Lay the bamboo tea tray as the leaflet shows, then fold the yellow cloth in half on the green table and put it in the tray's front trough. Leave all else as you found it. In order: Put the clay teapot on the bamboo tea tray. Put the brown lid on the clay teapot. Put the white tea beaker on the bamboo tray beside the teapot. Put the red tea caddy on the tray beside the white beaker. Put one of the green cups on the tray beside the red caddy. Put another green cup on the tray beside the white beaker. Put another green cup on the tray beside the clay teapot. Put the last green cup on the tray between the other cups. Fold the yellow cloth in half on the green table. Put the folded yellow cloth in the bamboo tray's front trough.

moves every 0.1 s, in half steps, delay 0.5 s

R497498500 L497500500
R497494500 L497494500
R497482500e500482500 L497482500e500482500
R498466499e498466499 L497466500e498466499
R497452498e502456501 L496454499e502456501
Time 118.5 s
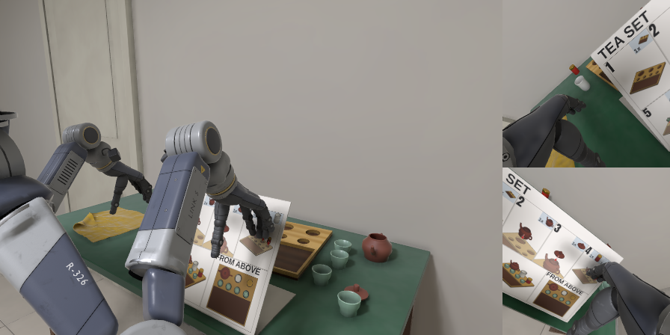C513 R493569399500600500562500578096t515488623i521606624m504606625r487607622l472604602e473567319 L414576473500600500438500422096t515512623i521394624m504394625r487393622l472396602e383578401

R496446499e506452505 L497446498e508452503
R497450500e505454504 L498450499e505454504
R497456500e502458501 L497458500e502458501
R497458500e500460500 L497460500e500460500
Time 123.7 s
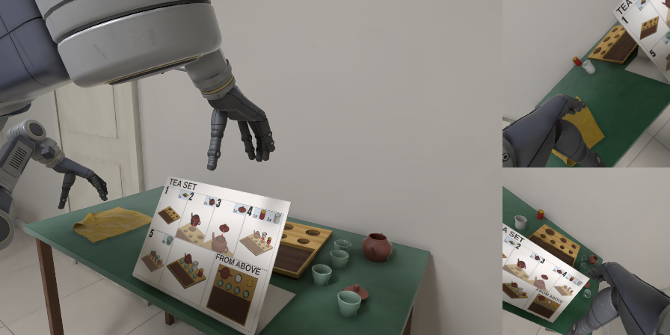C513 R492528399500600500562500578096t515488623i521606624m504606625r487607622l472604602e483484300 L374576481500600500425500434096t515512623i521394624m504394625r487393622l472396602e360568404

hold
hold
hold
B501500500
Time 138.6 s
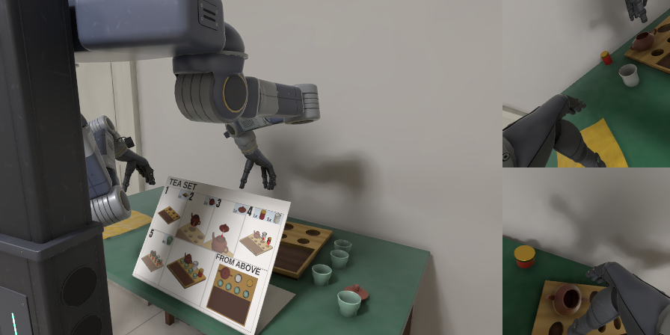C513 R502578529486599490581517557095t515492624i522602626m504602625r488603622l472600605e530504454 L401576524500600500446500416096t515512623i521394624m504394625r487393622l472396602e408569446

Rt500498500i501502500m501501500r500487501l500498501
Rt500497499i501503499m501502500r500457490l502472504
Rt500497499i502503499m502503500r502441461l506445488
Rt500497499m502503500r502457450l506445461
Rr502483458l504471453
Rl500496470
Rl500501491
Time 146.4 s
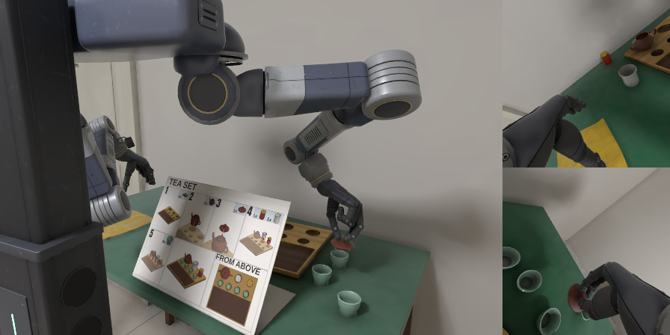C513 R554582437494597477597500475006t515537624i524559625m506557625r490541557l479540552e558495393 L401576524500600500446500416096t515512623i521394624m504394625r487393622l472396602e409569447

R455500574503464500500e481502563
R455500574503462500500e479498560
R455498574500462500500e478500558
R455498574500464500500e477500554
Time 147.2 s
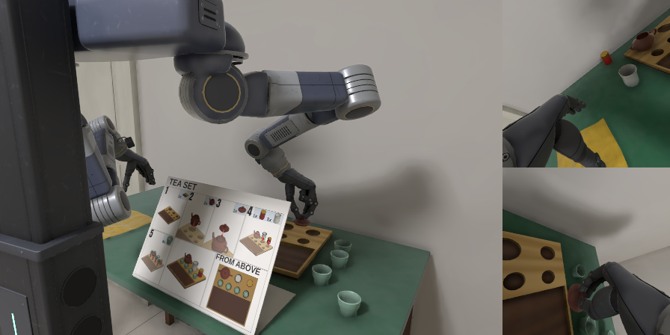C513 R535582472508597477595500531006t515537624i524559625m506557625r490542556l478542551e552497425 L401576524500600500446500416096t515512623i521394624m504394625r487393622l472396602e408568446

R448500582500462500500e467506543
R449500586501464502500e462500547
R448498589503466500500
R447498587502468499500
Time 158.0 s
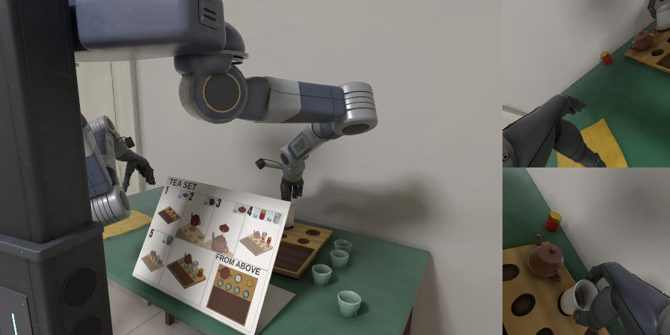C513 R529593514500600500508500600048t515516624i524578626m506578625r490542556l478541551e553505423 L401576524500600500446500416096t515512623i521394624m504394625r487393622l472396602e408568446

R499514498
R498514497
R498512497
R499508498
R499506498
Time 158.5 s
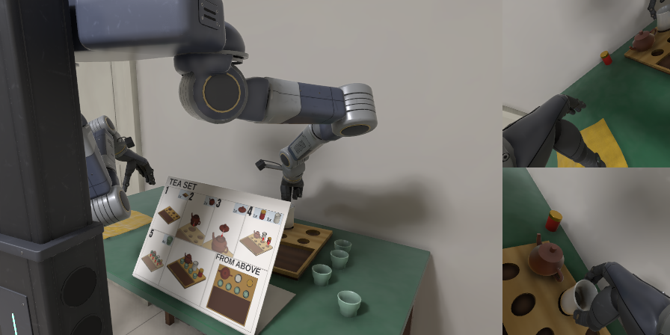C513 R530594514500600500508500600048t515516624i524578626m506578625r490542556l478541551e553506423 L401576524500600500446500416096t515512623i521394624m504394625r487393622l472396602e408568446

hold
hold
Rt500520496i499489498m500491498r500501500
R497496500t500507499i500496499m500497499
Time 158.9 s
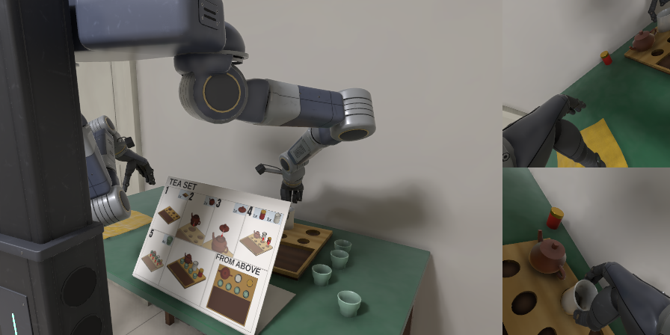C513 R530597514500600500508500600048t515516624i524578626m506578625r490542556l478541551e552509423 L401576524500600500446500416096t515512623i521394624m504394625r487393622l472396602e408568446

Rt500499500i500501500m500501500r500499500
Rt501498500i500502500m500502500r500499500
Rt501497500i500503500m500503500
Rt500497500i500504500m500504500
Rt500492500i500507500m500507500r500500503l500500503
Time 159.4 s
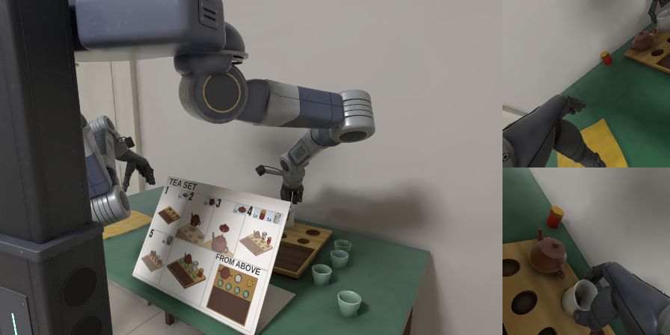C513 R530598514500600500508500600048t515515624i524578625m506578625r490542556l478541551e552509423 L401576524500600500446500416096t515512623i521394624m504394625r487393622l472396602e408568446

R499496498t500494500i499505500r500499504l500499503
R499480498r500499507l501498506
R497460500l500499503
R489440508502500499500t500501500r500499504l500500503e501460509
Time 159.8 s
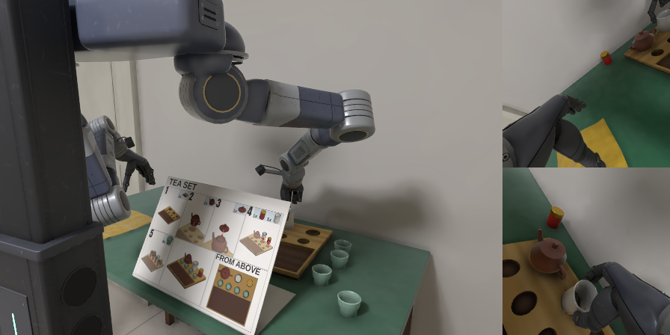C513 R530597514500600500508500600053t515512624i524581625m506580625r490542556l478541551e552509423 L401576524500600500446500416096t515512623i521394624m504394625r487393622l472396602e408568446

R476430522504500499500t500501500r500500502l500500502
R457450546506500498500r500500502
R441478565506500498500e471506563
R435496574507500500500l501500501e463518568
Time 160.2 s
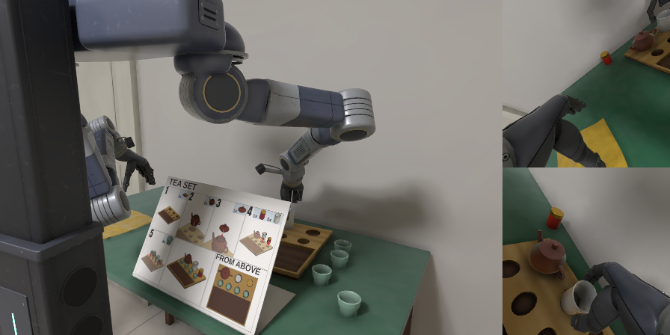C513 R530594514500600500508500600066t515506624i524587625m506587625r490541562l478540556e553507422 L401576524500600500446500416096t515512623i521394624m504394625r487393622l472396602e408568446

R434500577509500499500e457524568
R434502572509500499500e452524567
R434500572510500500500l500499501e446522566
R435500574512500499500e441522562
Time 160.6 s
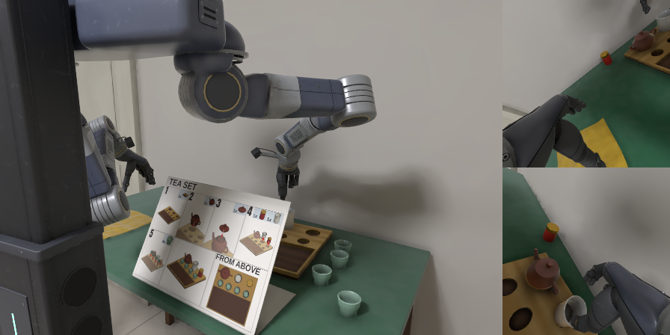C513 R525583520500600503508497600066t515506624i523587625m506587625r490540565l478540558e551502426 L401576523500600500446500416096t515512623i521394624m504394625r487393622l472396602e408568446

R434500572510500497500e436522558
R434500572509500499500e427522560
R437502573509502499500e421520554
R439506569509502499500e415520549
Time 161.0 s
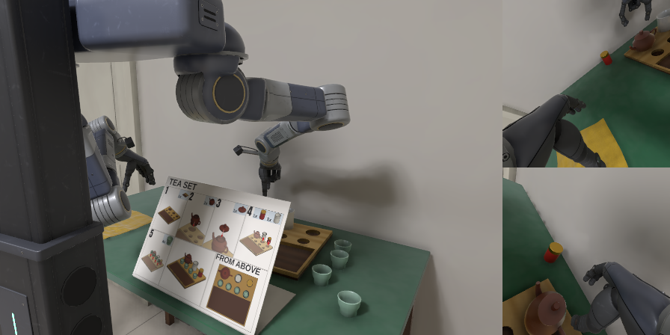C513 R510583537501600508508492599066t515506624i523587625m506587625r490540566l479540559e542506441 L401576524500600500446500416096t515512623i521394624m504394625r487393622l472396602e408569446

R446512561509500499500e415522539
R465522537e436524524
R486528515e459522512
R500518503503500500500
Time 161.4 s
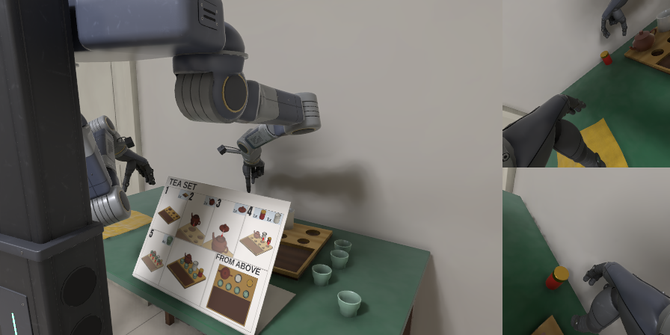C513 R496584554502599515508485599066t515506624i523587625m506587625r490540566l479539560e528510455 L401576524500600500446500416096t515512623i521394624m504394625r487393622l472396602e408569446

hold
hold
hold
hold
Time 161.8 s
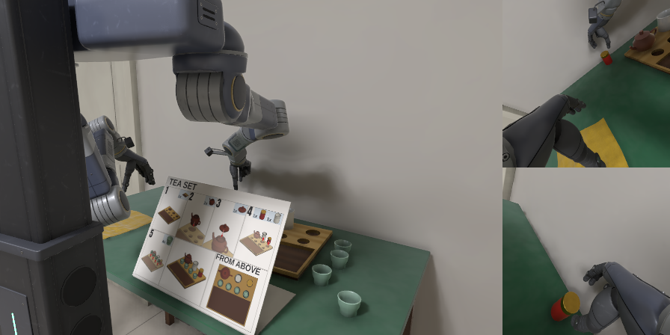C513 R484587568502598519508481598066t515506624i523587625m506587625r490540566l479539560e511515464 L401576524500600500446500416096t515512623i521394624m504394625r487393622l472396602e408569446

hold
hold
hold
hold
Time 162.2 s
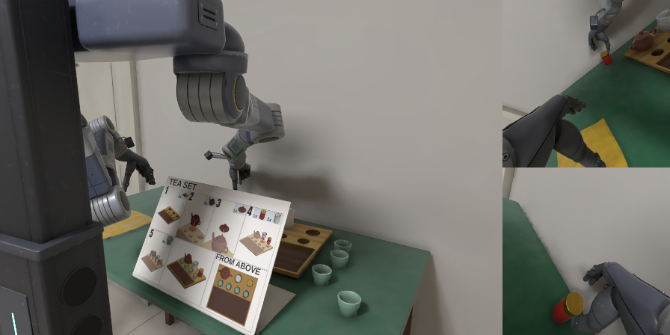C513 R484589568502598520508480598066t515506624i523587625m506587625r490540566l479539560e509516464 L401576524500600500446500416096t515512623i521394624m504394625r487393622l472396602e408569446

R499524496t500503500i500499500m500499500
R498550494501500502500t500511500i500495500m500495500r500500499l500501498
R500554493t500503500i500498500m500499500r499500500l500501500
R502540496t500512499i500493500m500493499r500500499l500500499
R500522497t500497500i500499500m500499500r500500501l500500501
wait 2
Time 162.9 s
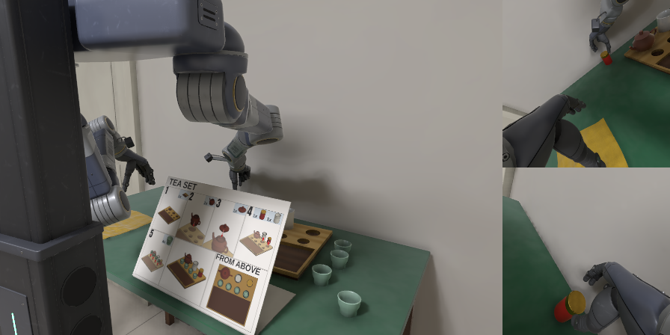C513 R484595568502598521509479597060t515510624i523585625m506586625r490540566l479539559e507520464 L401576524500600500446500416096t515512623i521394624m504394625r487393622l472396602e408569446

hold
Rt500504500i500496500m500496500
R499500496t500512500i500488500m500488500
Ri500488500m500488500
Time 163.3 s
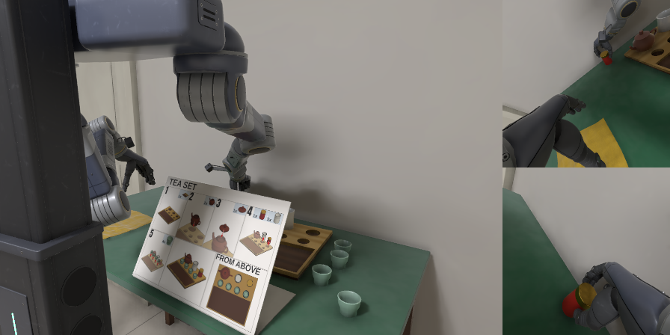C513 R484601568501598521508479597052t515515624i523581625m506582625r490540566l478539559e503524463 L401576524500600500446500416096t515512623i521394624m504394625r487393622l472396602e408569446

R499500496t500503500i500497500m500497500
R499500496t501508498i500498499m500498498r500500499l501500499
R499502496t501519496i499494498m500494497r500500497l501500497
Rt502525494i499489498m500489497
R499496496m500489497r500500497l501500497
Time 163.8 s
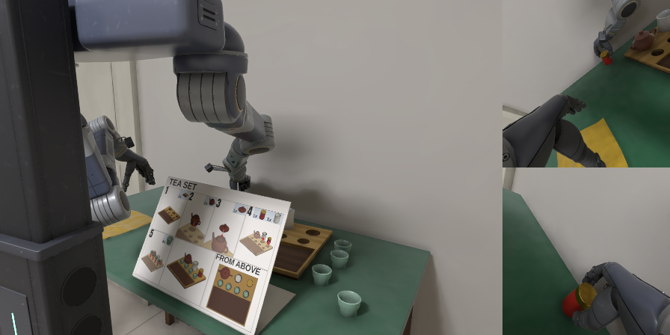C513 R484601568502598521509479597048t515515625i524578625m506578625r490540566l478539560e503524463 L401576524500600500446500416096t515512623i521394624m504394625r487393622l472396602e408569446

R500480497t502524494i499487498m500486497r500500497l501500498
R500458497502498499500r500500497l500500498
R502432496502496499500t502525494r500500497l500500498e540460501
R501414494500494500500r500500497l500500498e543448501
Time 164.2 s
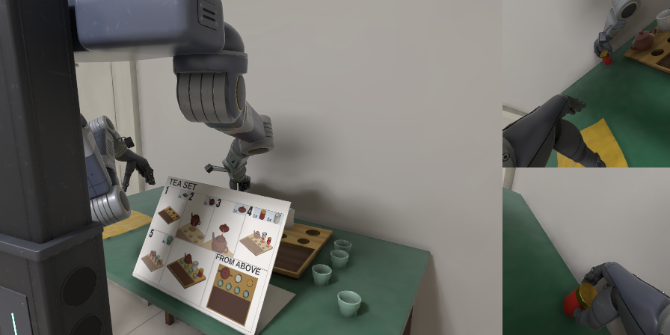C513 R484602568502598521509479597041t515519624i524575625m506575625r490540565l479539559e503524463 L401576524500600500446500416096t515512623i521394624m504394625r487393622l472396602e408569446

R505402489498490501500e550446494
R512400482500488500500m500488496r500501498l500501498e557448484
R535418463500488500500e574456466
R555444443500488500500e585468451
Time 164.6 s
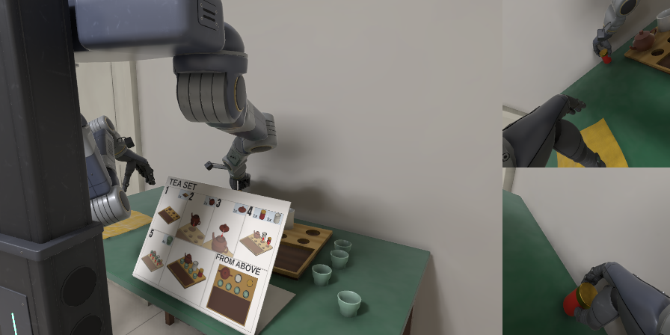C513 R484598568502598521508479597039t515519624i524573625m506574625r490540561l479540555e506522463 L401576524500600500446500416096t515512623i521394624m504394625r487393622l472396602e408569446

R570474430498488501500t502526493r500501499l500501499e586482438
R576496423500486503500e580492430
R576508421501486502500e572494426
R574510422500486500500r499501499e563498423
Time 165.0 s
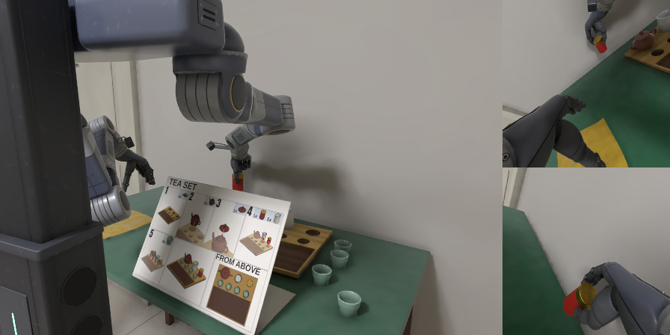C513 R486577567501598521501479598039t515519624i524573625m506574625r490540558l479540553e518510462 L401576524500600500446500416096t515512623i521394624m504394625r487393622l472396602e408568446

R574508425498484501500e555504419
R574508425498484501500e546512420
R574508422500486500500e540526412
R574508422499486498500e531542409
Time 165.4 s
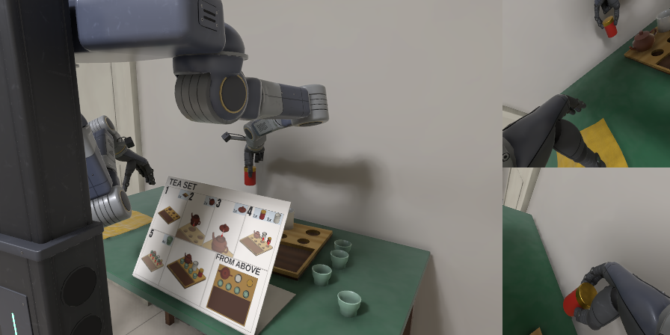C513 R500570553498598521492479597039t515519624i524573625m507574625r490541557l478541552e537505448 L401576524500600500446500416096t515512623i521394624m504394625r487393622l472396602e408569447

R574508425499484498500e519554410
R571508424500484500500e510550419
R573510423500486500500e504544423
R572512426499486498500e497542434
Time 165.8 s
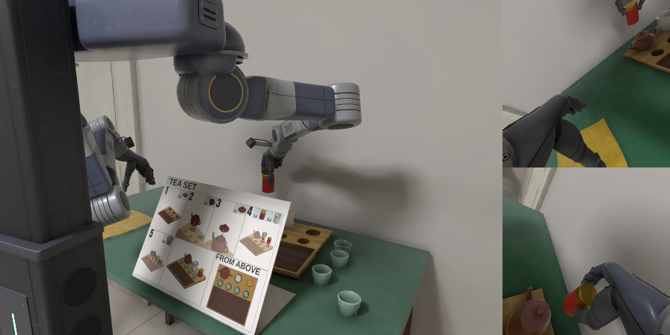C513 R517572536495598521481479596039t515519624i524573625m507574625r490542556l478541551e549505430 L401576524500600500446500416096t515512623i521394624m504394625r487393622l472396602e408568446

R567530432499486498500e490544448
R558550441500488500500e484546464
R538566460500490500500e481546484
R518570480499492498500
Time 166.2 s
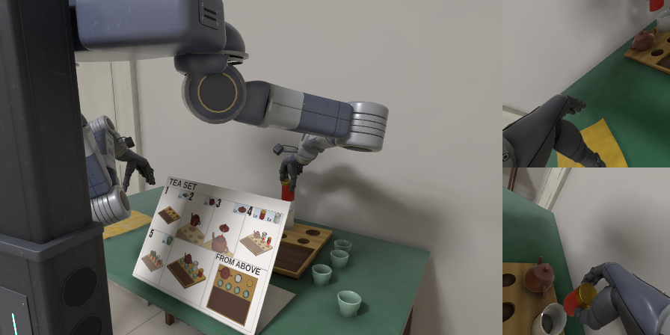C513 R533575519493598520471479593039t515519624i524573625m507574625r490542556l478541551e555515409 L401576524500600500446500416096t515512623i521394624m504394625r487393622l472396602e408568446

R504558492
R500538497
R499518498
hold
